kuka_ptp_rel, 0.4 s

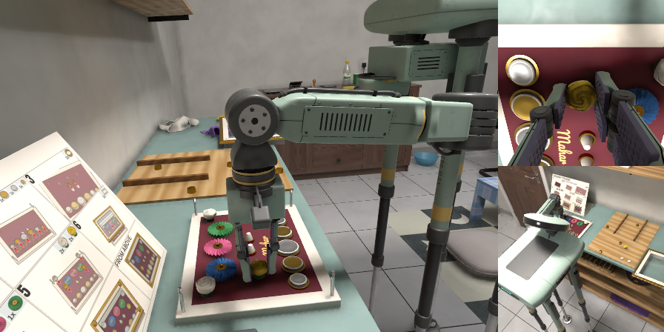R joints -89 99 84 85 -99 -96 94, 622 407 48, 0 -1 -100, 100 -1 0, 28. Torso joints 571. Base. Camera 661 844 383, -7 -93 -35, -99 10 -5

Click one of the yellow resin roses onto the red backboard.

PTP_REL {A1 -0.05, A2 -0.84, A3 0.45, A4 0.31, A5 0.76, A6 0.50, A7 -0.10}
GRIP(0.3)
